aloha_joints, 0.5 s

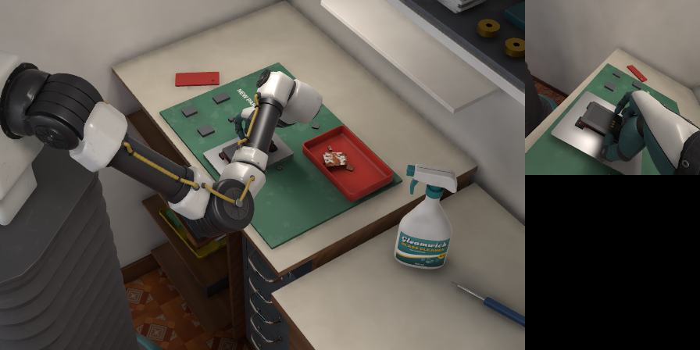R joints 11 43 93 81 -86 -44, 411 -346 928, -17 15 -97, 58 81 3, 27, tips 17 19 107, 16 76 108, 6 45 63, -10 43 56, -22 42 51. Torso joints 442. Base. Camera -760 -795 2172, 64 23 -73, 33 -94 -1
[0.184, 0.755, 1.631, 1.407, -1.509, -0.775, 0.28, 0.017, 0.019, 0.107, 0.016, 0.076, 0.108, 0.006, 0.045, 0.063, -0.010, 0.043, 0.056, -0.022, 0.042, 0.051, 0.442, 0.000, 0.000, 0.000]

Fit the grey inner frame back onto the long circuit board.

[0.181, 0.749, 1.626, 1.402, -1.505, -0.783, 0.12, 0.015, 0.029, 0.104, 0.018, 0.065, 0.104, 0.006, 0.045, 0.062, -0.011, 0.043, 0.056, -0.022, 0.042, 0.051, 0.442, 0.000, 0.000, 0.000]
